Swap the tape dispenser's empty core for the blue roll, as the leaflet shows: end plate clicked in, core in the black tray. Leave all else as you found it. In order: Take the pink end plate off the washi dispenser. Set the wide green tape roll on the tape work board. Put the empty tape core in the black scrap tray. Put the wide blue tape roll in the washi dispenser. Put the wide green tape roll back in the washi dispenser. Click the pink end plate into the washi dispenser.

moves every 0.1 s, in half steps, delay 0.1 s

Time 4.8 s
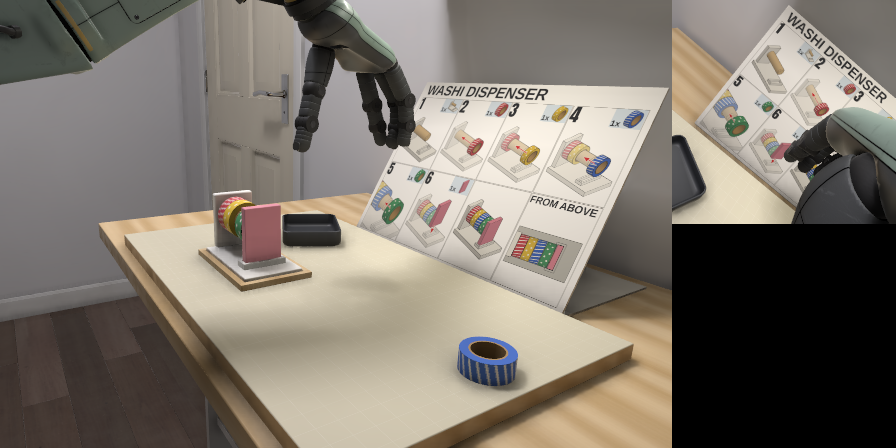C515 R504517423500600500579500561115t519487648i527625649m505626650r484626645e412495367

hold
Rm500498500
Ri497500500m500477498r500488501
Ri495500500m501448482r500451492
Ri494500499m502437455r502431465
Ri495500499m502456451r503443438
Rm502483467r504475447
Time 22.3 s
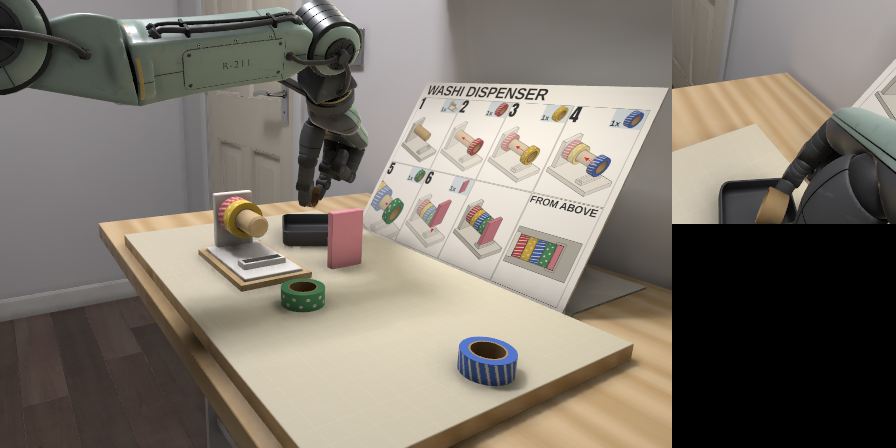C515 R493543454476597511546501589016t520531649i521578650m508554576r487552568e422492375

hold
hold
R504512499500496500500
R506524498500490500500
R506532498500488500500
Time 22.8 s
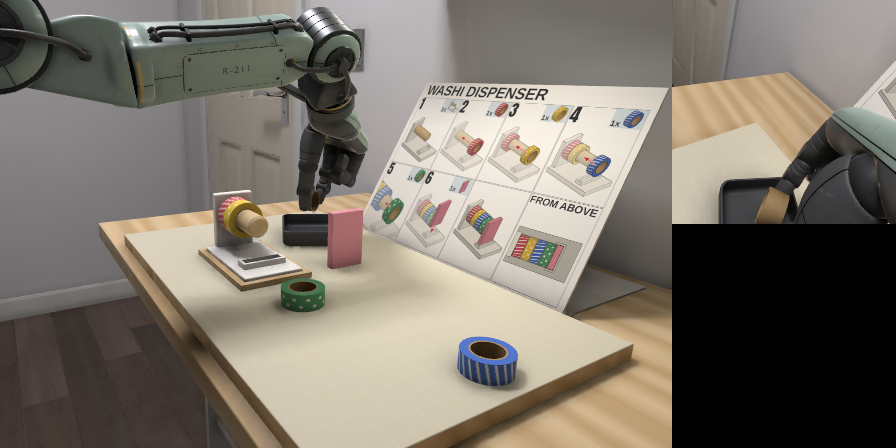C515 R493545453476597511542500591016t520531649i521578650m508554576r487552568e424491375

R506538498500490500500
R504532499
R500522500
R498516501
R498510501t502510498i501490498
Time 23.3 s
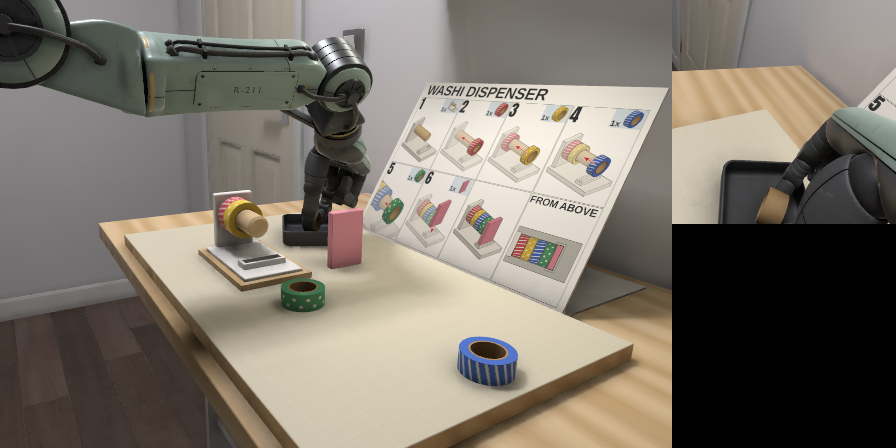C515 R494553453476597510538500592016t520531649i521578650m508554576r487552568e426490376

R500506500t500503499i500497499
R502504499t500499500i500501500
hold
Ri500501500
Rt500499500
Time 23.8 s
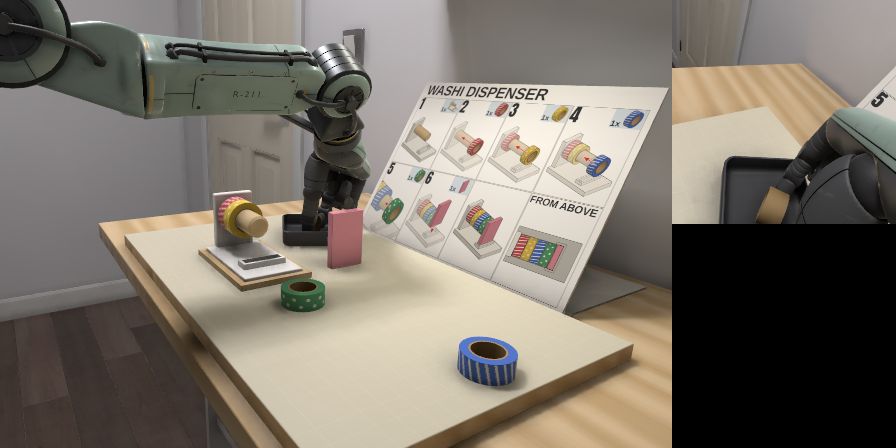C515 R494554453476597510538500592019t520529649i521580651m508554576r487552568e426490376

Rt500497500i500503500
Rt500493500i499508500m500499504r500498503
Rm500499508r500499506
Rt500497500m500498509r500499506
Rm499500507r500499506
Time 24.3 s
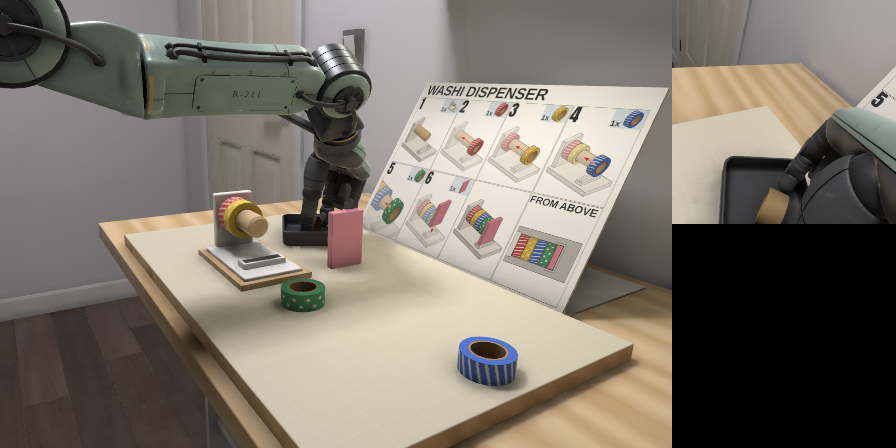C515 R494554453476597510539500592028t520523649i520588650m508552584r487551573e426490376

Rt500501500m499500505r500498505
Rm500500503r500498504
R500486500m500500502r500499503
R499468498m500501501
R502454487497502497500
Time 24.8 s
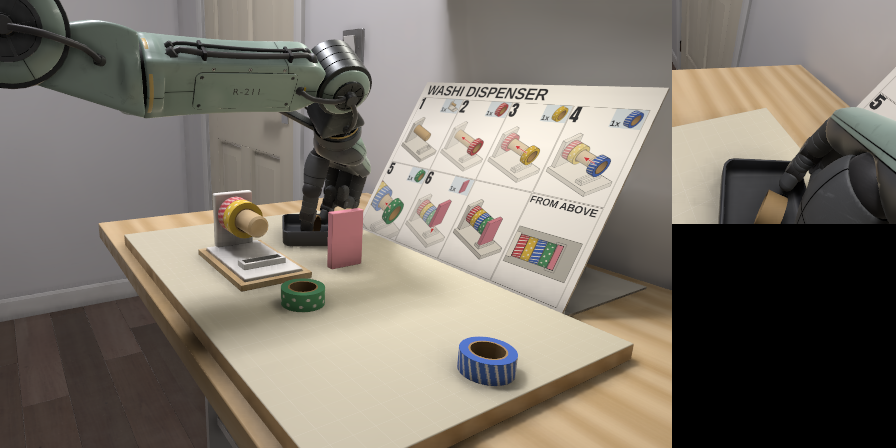C515 R494552453476597510538500592028t520524649i520589650m508552589r487548579e426490376

R507448469494504493500
R518446440491508490500t500496500i500503500
R525448415487510485500t500493500i500507500
R528456400484514480500t500490500i500509500
R532466397481516479500
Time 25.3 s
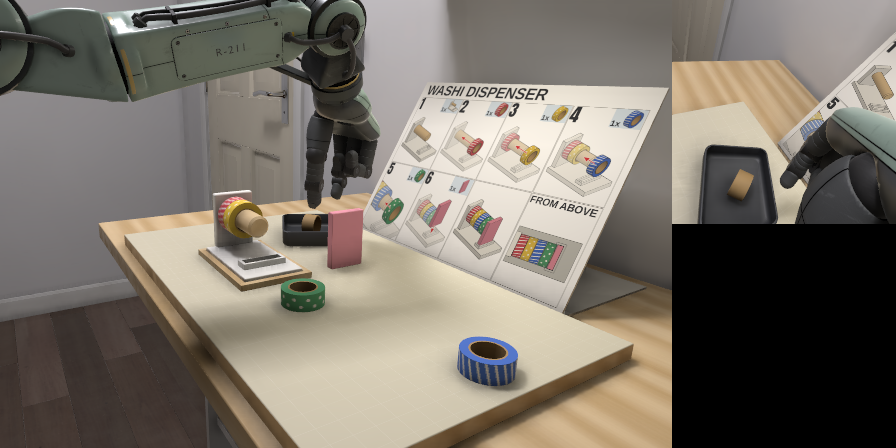C515 R499538438487599504545503589035t520519649i520594651m508553589r487548580e421493371

R536478397479518477500
R540486398476520476500
R540494398475520474500
R541500400475520474500
R544504401475520472500
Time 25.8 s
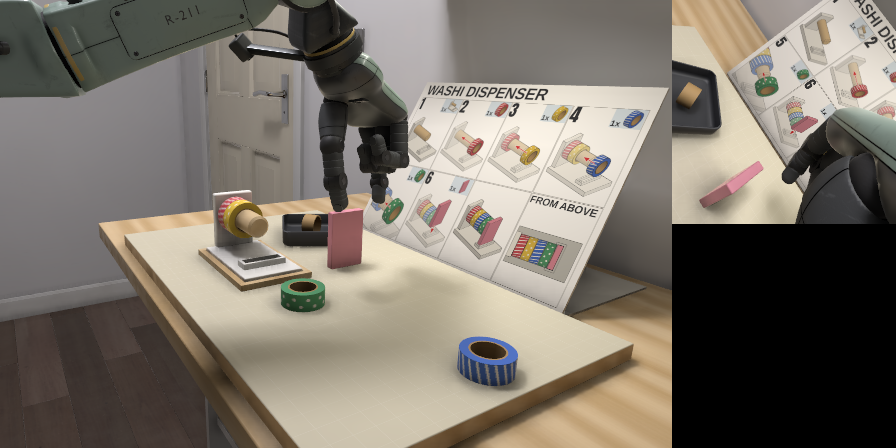C515 R511533406511598483564507577043t520513649i520598651m508553589r487548580e410496363

R545508401473520473500
R545512401475520472500
R547516400475518474500
R549520400478518475500
R551524399478518475500
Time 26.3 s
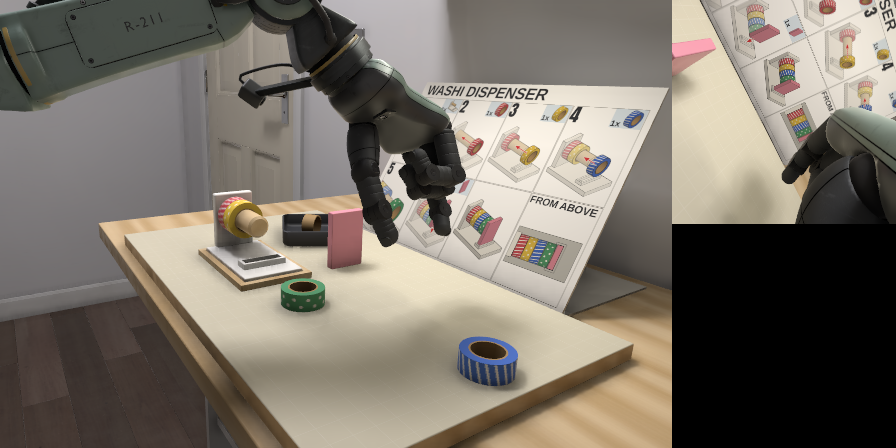C515 R525536377528587459578504562043t520513649i520598650m508553589r487548580e405497360

R547530405481514479500
R542532416484510482500
R532532438488508487500
R520530463493504492500
R509520483
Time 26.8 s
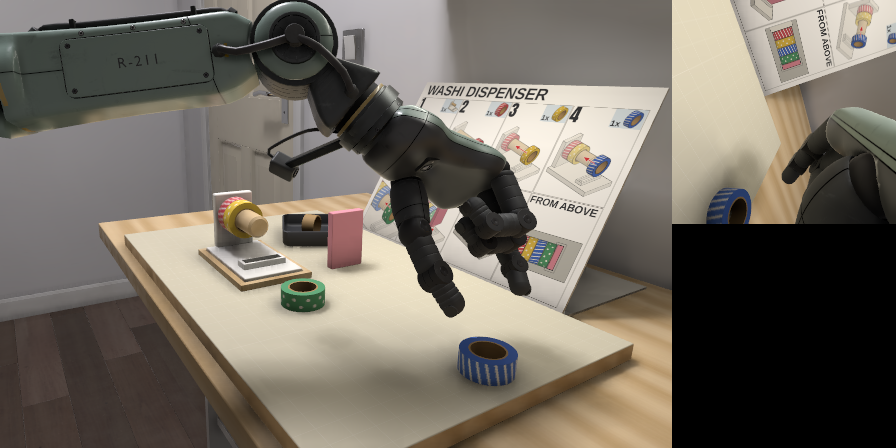C515 R535544357534577447584500554043t520513649i520598651m508553589r487548580e406497359

hold
hold
R498512501
R500524500
R500536500
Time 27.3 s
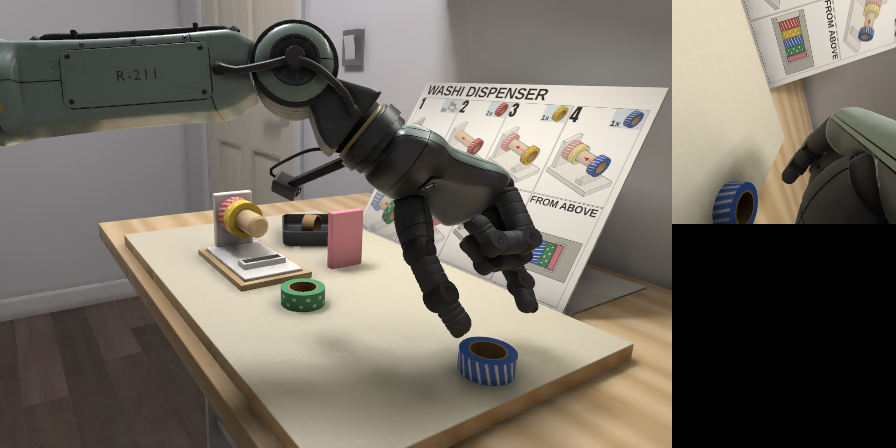C515 R535547357535577446584500554043t520513649i520598651m508553589r487548580e406497359

R499540498
R498536501
R498526501t500504500
R500516500t500507500i500497500
R500510500
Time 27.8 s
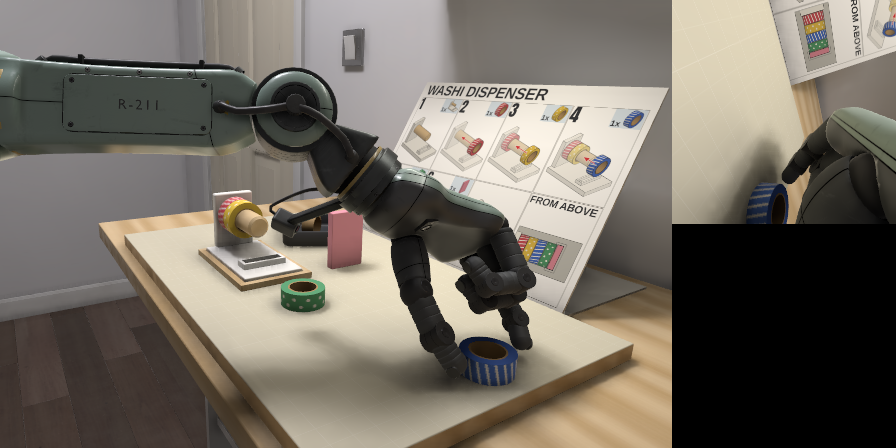C515 R535555357535577446584500554041t520516649i520598651m508553589r487548580e407497359

R500506500t500505500i500496500
R500502500t500504500i500495500
Rt500504500i500495500
Rt500504500i500494500
Rt500504500i500494500
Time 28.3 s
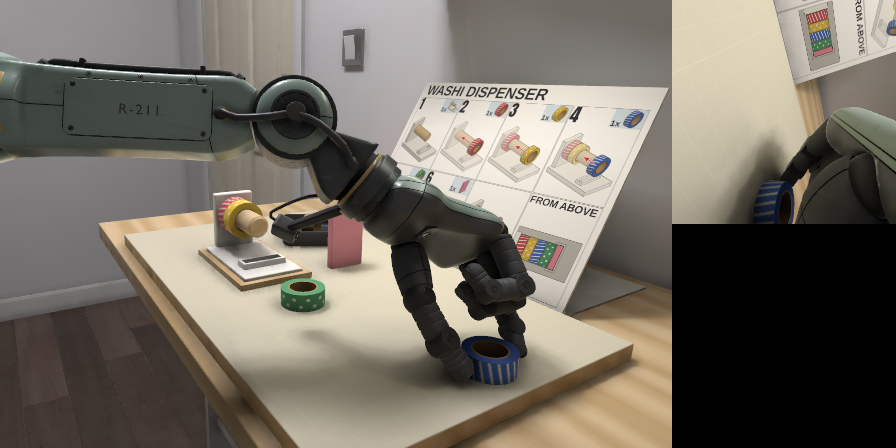C515 R535556357535577446584500554030t520523649i520591651m508553589r487548580e407497359

Rt500500499i499498499
Rt500505499i500493499m500500499r500500499
R500498500t501512498i501488498m500500496r500500496
R498484501t501516497i502484497
R495468504503502503500t501516497m500500496r500500496
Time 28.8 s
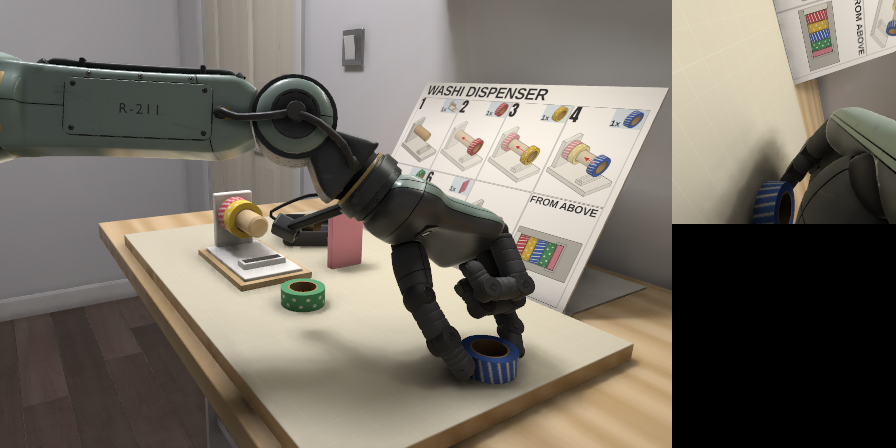C515 R535555357535577446584500554027t520524649i520588650m508553586r487548576e406497359

R480462518513502509500t501517497i502484497m500500496r500500497
R464462534523500514500m500500496r500500497
R451470546534500521500m500500496r500501497
R445478552542500527500
R444484550545500530500m500500497r500501497
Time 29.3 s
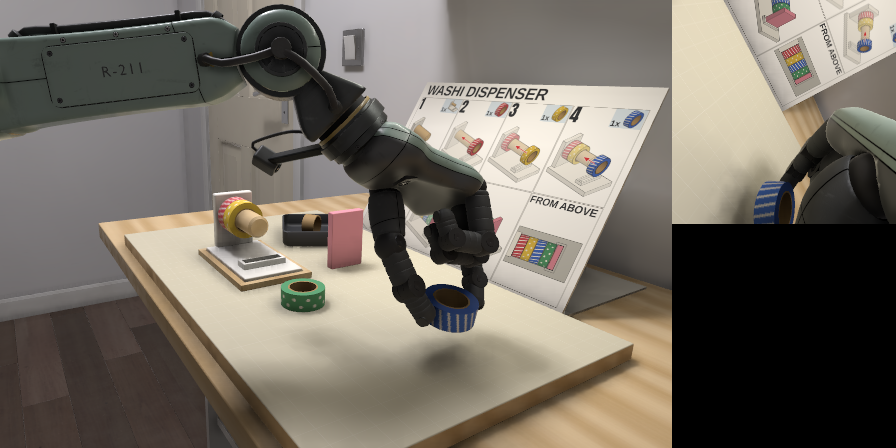C515 R524546367522592467584499554027t519524649i520587650m508553580r487549572e403497358

R445488548547500530500m500500497r500501497
R447490547547500532500
R449494545550500533500m500501498r500501498
R451494544550500533500
R449498545550500533500
